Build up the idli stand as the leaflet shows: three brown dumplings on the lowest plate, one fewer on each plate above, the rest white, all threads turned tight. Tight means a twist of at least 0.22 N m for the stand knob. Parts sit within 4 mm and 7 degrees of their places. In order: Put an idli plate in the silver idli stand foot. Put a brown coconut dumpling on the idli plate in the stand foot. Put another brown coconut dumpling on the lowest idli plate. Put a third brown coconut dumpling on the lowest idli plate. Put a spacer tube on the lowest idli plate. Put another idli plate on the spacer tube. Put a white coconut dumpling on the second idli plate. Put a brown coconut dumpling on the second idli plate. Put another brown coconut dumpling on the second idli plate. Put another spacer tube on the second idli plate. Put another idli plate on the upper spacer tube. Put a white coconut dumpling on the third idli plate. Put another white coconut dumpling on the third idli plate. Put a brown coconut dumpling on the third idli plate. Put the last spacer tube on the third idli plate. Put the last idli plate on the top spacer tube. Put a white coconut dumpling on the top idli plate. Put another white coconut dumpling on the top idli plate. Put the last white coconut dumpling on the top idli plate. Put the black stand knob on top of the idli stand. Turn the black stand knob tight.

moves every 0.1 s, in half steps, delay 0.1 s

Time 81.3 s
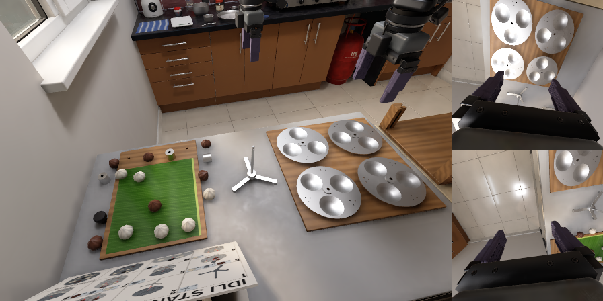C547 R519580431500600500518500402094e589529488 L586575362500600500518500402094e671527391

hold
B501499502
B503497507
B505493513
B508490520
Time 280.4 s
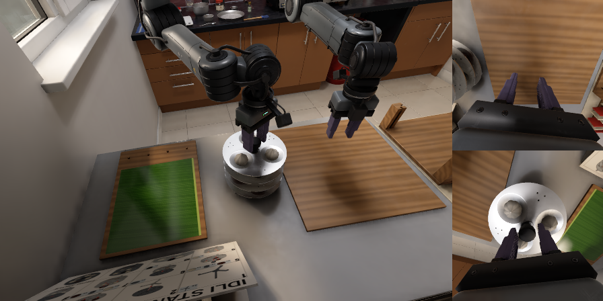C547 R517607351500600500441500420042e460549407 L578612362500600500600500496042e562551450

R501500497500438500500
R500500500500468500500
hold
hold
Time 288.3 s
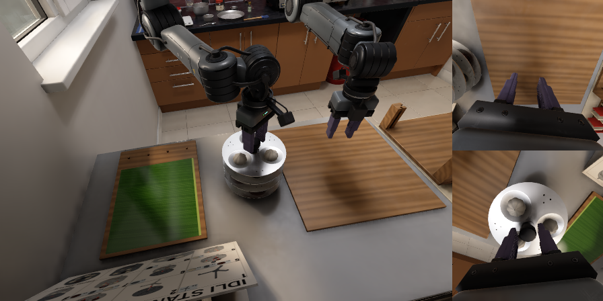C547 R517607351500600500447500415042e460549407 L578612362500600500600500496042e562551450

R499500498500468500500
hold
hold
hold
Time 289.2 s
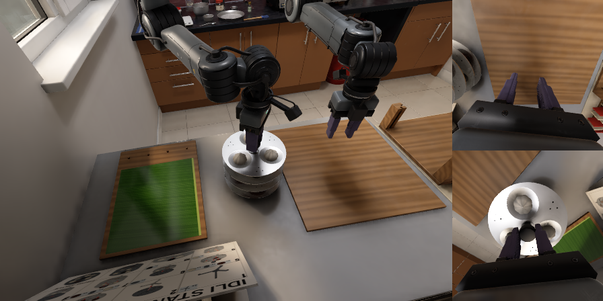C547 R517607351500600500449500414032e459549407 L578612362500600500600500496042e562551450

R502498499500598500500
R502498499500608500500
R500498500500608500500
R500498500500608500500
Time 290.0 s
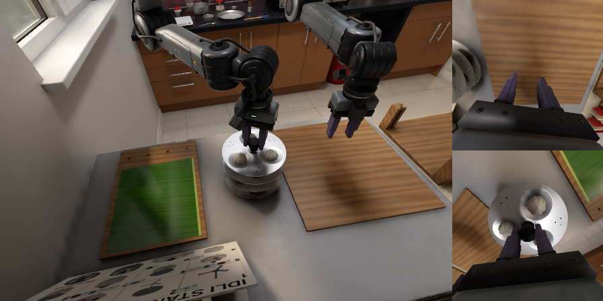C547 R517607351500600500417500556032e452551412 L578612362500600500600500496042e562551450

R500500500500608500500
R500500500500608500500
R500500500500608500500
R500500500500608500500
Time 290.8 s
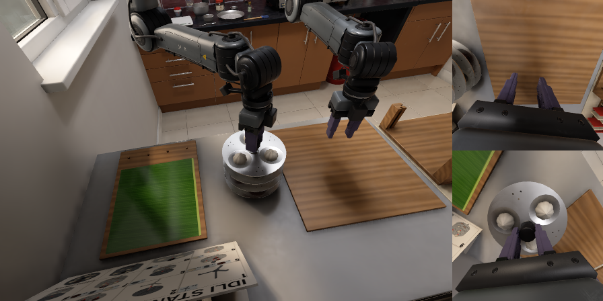C547 R517607351500600500564500577032e450551411 L578612362500600500600500496042e562551450

R500500500500608500500
R500500500500608500500
R500500500500610500500e515496480
R500500500500610500500
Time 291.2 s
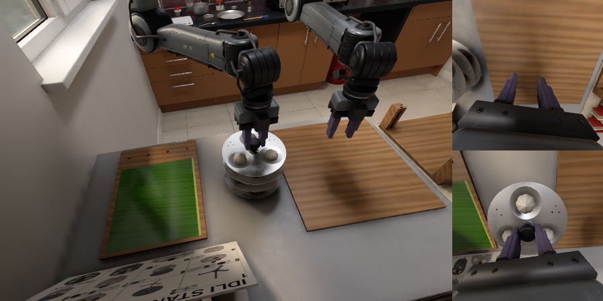C547 R517607351500600500600500504032e451550407 L578612362501600500600500496042e562551450

R500500500500608500500
R500500500500608500500
R500500500500608500500
R500500500500608500500e514496489
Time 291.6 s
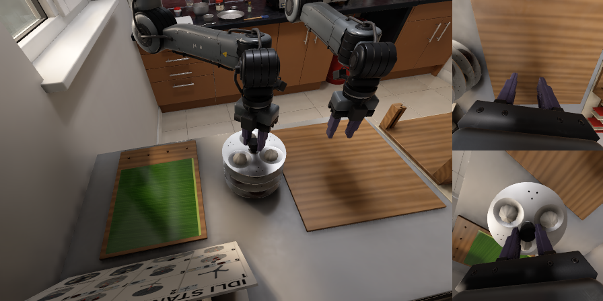C547 R517607351500600500569500428032e455549403 L578612362501600500600499496042e562551450

R502500499500608500500e505498497
R502500499500608500500e503500501
R500500500500608500500e500500500
R500500500500608500500e502500499
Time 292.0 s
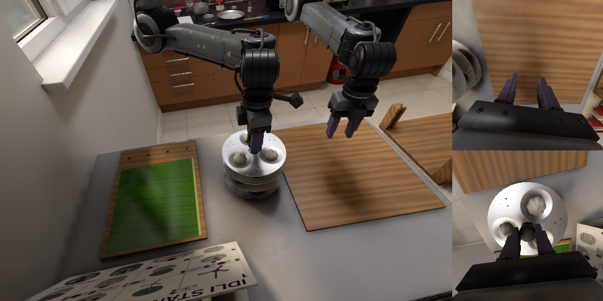C547 R517607351500600500494500400032e456549403 L578612362500600500600500496042e562551450

R500500500500610500500e502500499
R502500499500610500500e501502502
R502500499500606500510
R500500500500584500500e504500498
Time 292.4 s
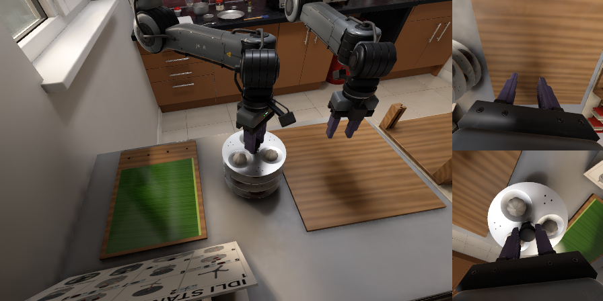C547 R517607351500600500422500437032e456549402 L578612362500600500600500496042e562551450

R500500500500556500500
R500500500500510500500
R502500499500464500500
R498500501500426500500
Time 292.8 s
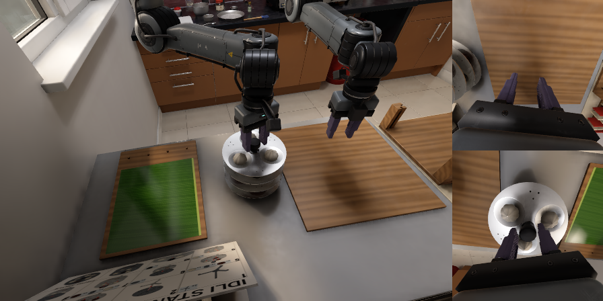C547 R517607351500600500416500446042e456549403 L578612362501600500600500496042e562551450

R498500501499400498500
R500500500499392498500
R500500500500392500500
R500500500500392500500
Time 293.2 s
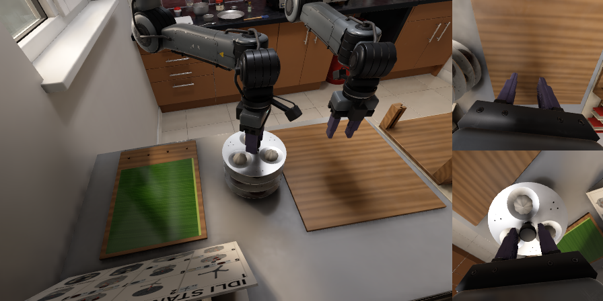C547 R517607351500600500480500402042e452550406 L578612362500600500600500496042e562551450

R500500500500392500500
R500500500500392500500
R500500500499392498500
R500500500501392497500
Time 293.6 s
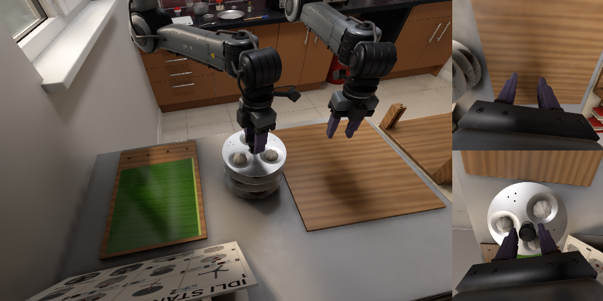C547 R517607351500600500560500420042e450551410 L578612362500600500600500496042e562551450

R500500500502392499500
R502498499500392500500
R501500502500392500500
R500500500500392500500
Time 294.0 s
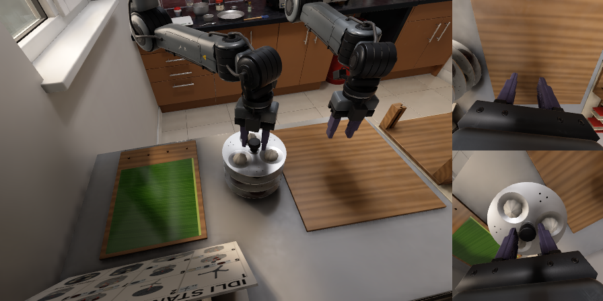C547 R517607351500600500600500490042e450551412 L578612362500600500600500496042e562551450

R500500500500392500500
R500500500500392500500
R500500500500392500500
R500500500500392500500
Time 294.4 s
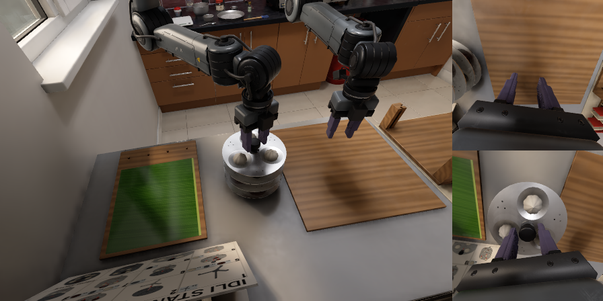C547 R517607351500600500574500568042e451551412 L578612362500600500600500496042e562551450

R500500500500392500500
R500500500502392499500
R500500500500392500500
R500500500500394500500
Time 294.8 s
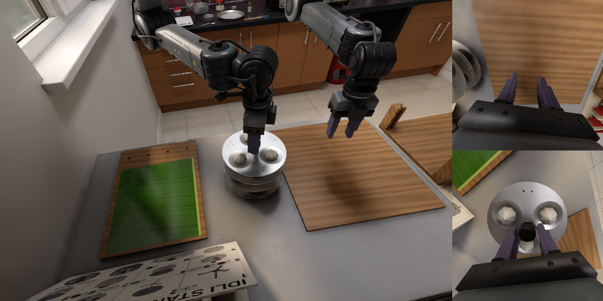C547 R517607351500600500499500600042e453550411 L578612362501600500600499496042e562551450

R500500500500392500500
R502500499500392500500
R499500498501392502500e527494478
R500498500500392500500
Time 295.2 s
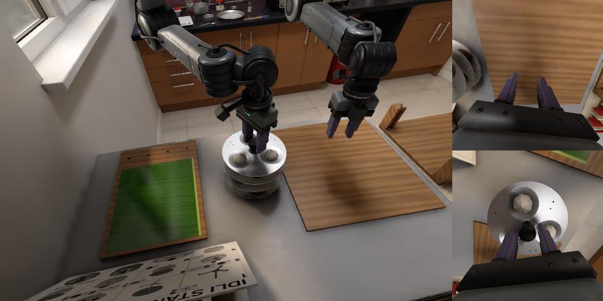C547 R517607351500600500425500566042e458549408 L578612362500600500600500496042e562551450

R500500500500392500500e510498493
R498502501501392502500e502500499
R500500500500392500500e501500502
R502498499500392500500e502500499
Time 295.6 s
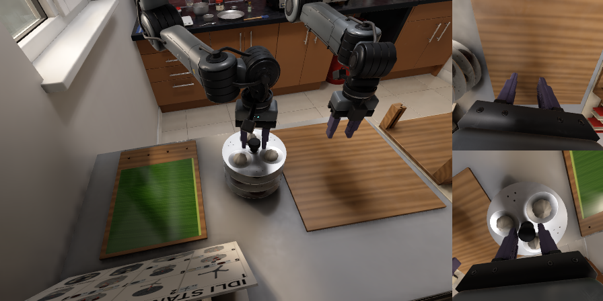C547 R517607351500600500401500489042e459549407 L578612362501600500600500496042e562551450

R500500500500392500500e500500500
R500500500500392500500e500500500
R500500500500394500476e500500500
R500500500500414500500
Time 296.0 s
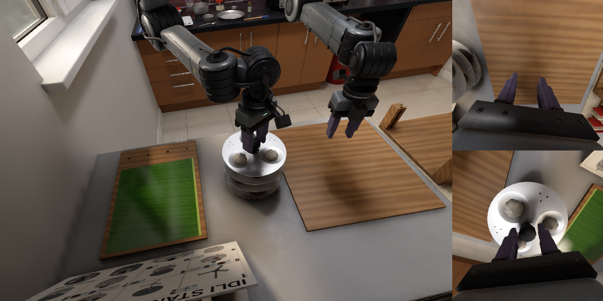C547 R517607351500600500441500420042e459549407 L578612362500600500600500496042e562551450

R500500500500438500500e502498499
R500500500500468500500
hold
hold
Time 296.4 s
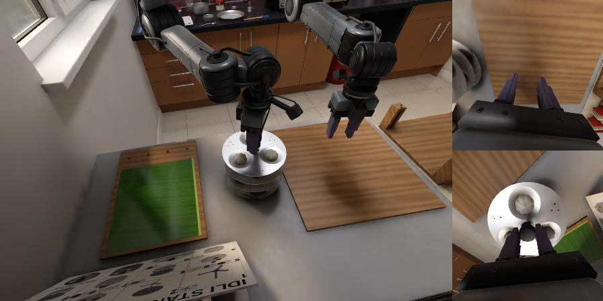C547 R517607351500600500466500406032e460549406 L578612362500600500600500496042e562551450

R500500500500500500500
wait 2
R500502500500524500500
R500502500500552500500
R500504500500580500500
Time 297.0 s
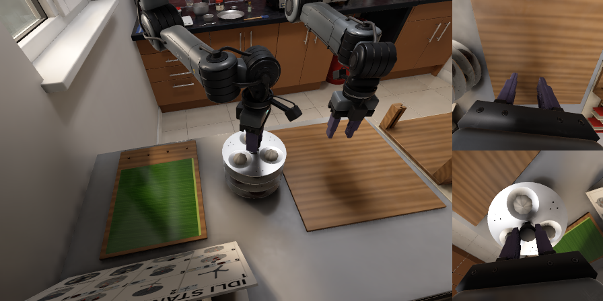C547 R517607351500600500449500414032e459549407 L578612362500600500600500496042e562551450

R500506500500602500500
R500506500500612500500
R500508500500614500500
R500508500500614500500
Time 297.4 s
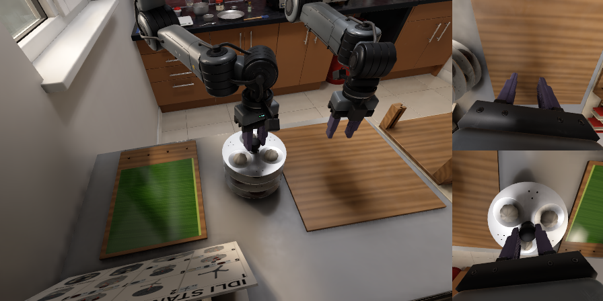C547 R517607351500600500403500477032e455550410 L578612362500600500600500496042e562551450

R500508500500614500500
R500508500500614500500
R500508500500614500500
R500508500500614500500
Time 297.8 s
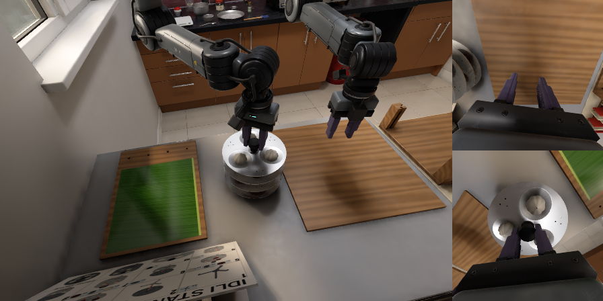C547 R517607351500600500420500559032e452551412 L578612362500600500600500496042e562551450

R500508500500614500500
R500508500500612500500
R500508500500612500500
R500508500500614500500
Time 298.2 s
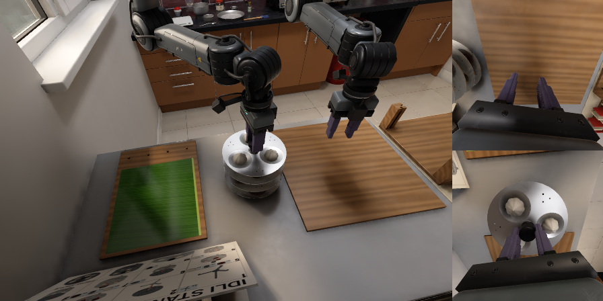C547 R517608351500600500492500600032e450551412 L578612362500600500600500496042e562551450

R500508500500614500500
R500508500500614500500
R500508500500614500500
R500508500500614500500
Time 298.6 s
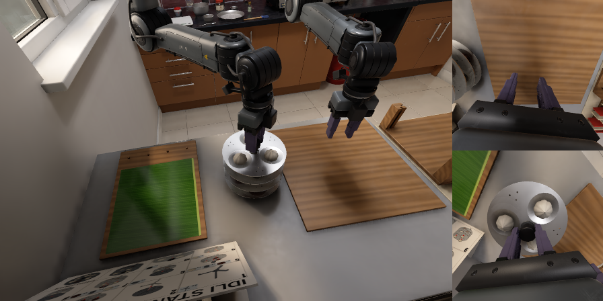C547 R517608351500600500571500571032e450551410 L578612362500600500600500496042e562551450

R500508500500614500500
R500508500500614500500e517496485
R500508500500614500500
R500508500500612500500
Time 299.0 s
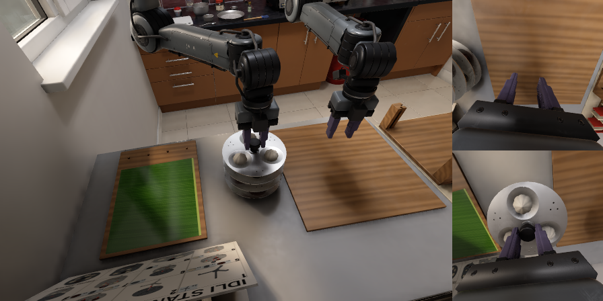C547 R517608351500600500600500492032e452550407 L578612362500600500600500496042e562551450

R500508500500614500500
R500508500500614500500
R500508500500614500500
R500508500500614500500e515498504
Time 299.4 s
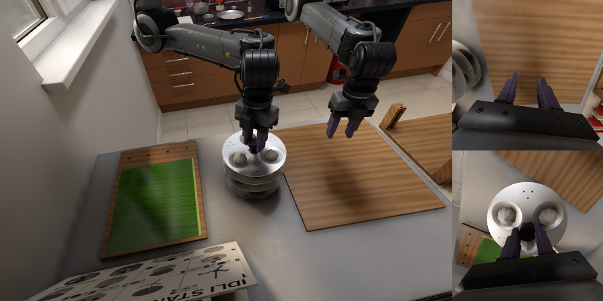C547 R517608351500600500559500419032e457549403 L578612362500600500600500496042e562551450

R500508500500612500500e506502513
R500508500500600500500e505502511
R500508500500586500500e504502509
R500508500500570500500e506502508
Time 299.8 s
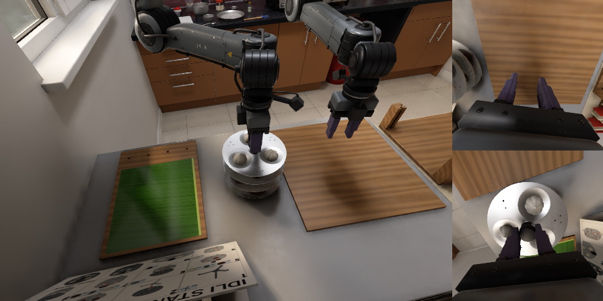C547 R517608351500600500489500401032e456549403 L578612362500600500600500496042e562551450

R500508500500556500500e507502510
R500500500500498500500e500500500
hold
hold
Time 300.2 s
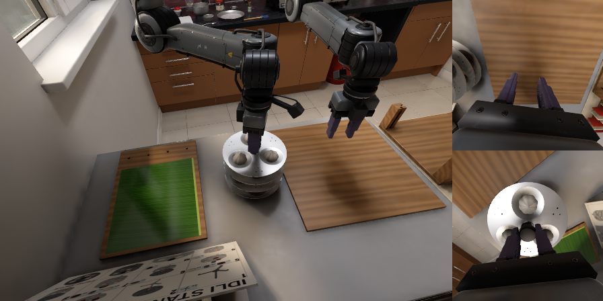C547 R517608351500600500479500402032e456549403 L578612362500600500600500496042e562551450

hold
hold
R500504500500512500500
R500506500500526500500e504500507
R498506501500534500500
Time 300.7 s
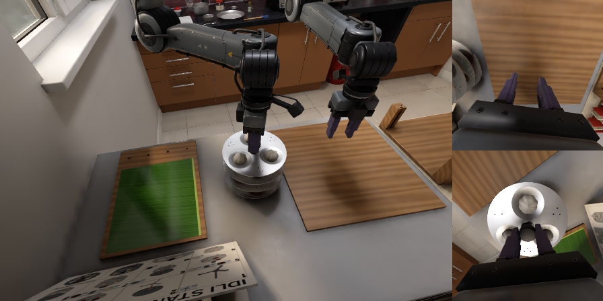C547 R517608351500600500473500404032e457549404 L578612362500600500600500496042e562551450

R496506502500532500500
R498506501500522500500
hold
hold
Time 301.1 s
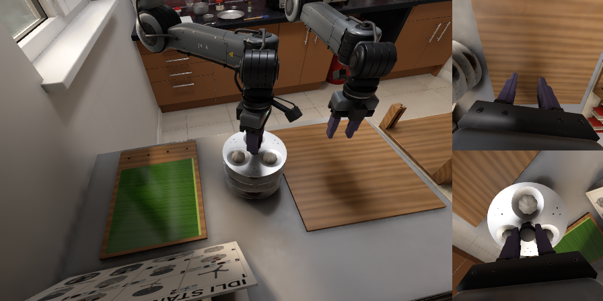C547 R517608350500600500457500410032e457549403 L578612362500600500600500496042e562551450

hold
hold
R500500500500500500500
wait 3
R500500500500500500515
hold
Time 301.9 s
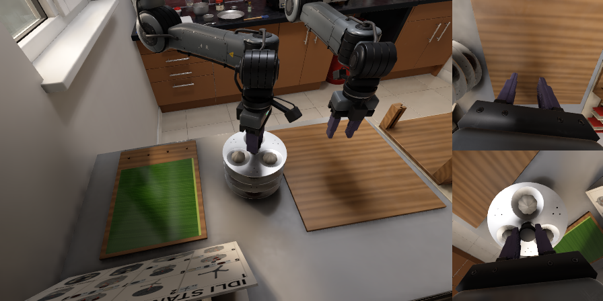C547 R517608350500600500457500410032e457549403 L578612362500600500600500496042e562551450

hold
hold
hold
hold
R500496500
